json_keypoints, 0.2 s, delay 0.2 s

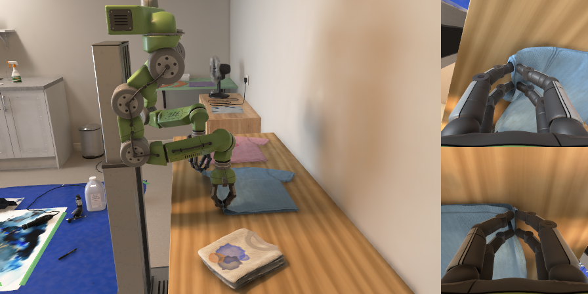R 265 -177 37, 0 0 -100, -100 1 0, 0, tips 19 -7 146, 18 8 148, -18 8 147, -18 -7 146. L 198 111 66, 1 0 -100, 87 49 0, 0, tips 19 8 146, 18 -7 147, -18 -6 147, -18 10 146. Base. Camera 117 -1347 688, 11 93 -34, 99 -12 -1
{"right": {"points": [265.4, -177.1, 156.7, 275.4, -176.9, 36.7, 255.4, -176.7, 36.7], "thumb": [18.6, -7.1, 146.5], "index": [18.4, 8.4, 147.5], "middle": [-18.4, 7.5, 147.2], "ring": [-18.4, -7.5, 146.4]}, "left": {"points": [197.0, 111.0, 185.6, 206.4, 115.5, 65.6, 188.9, 105.8, 65.6], "thumb": [18.6, 8.4, 146.3], "index": [18.4, -7.5, 147.1], "middle": [-18.4, -6.3, 147.1], "ring": [-18.4, 9.5, 146.5]}, "base": [0.0, 0.0, 0.000]}

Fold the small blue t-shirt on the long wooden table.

{"right": {"points": [279.1, -177.0, 171.8, 287.9, -176.8, 51.7, 267.9, -176.6, 51.9], "thumb": [18.5, 27.9, 121.1], "index": [18.4, -40.5, 105.9], "middle": [-18.4, -40.9, 105.8], "ring": [-18.4, 38.4, 107.8]}, "left": {"points": [230.9, 110.3, 223.6, 239.2, 114.2, 103.6, 220.5, 107.0, 103.7], "thumb": [18.5, -25.9, 122.7], "index": [18.4, 40.5, 106.3], "middle": [-18.4, 40.5, 106.5], "ring": [-18.4, -37.1, 108.9]}, "base": [-0.1, 0.1, 0.000]}
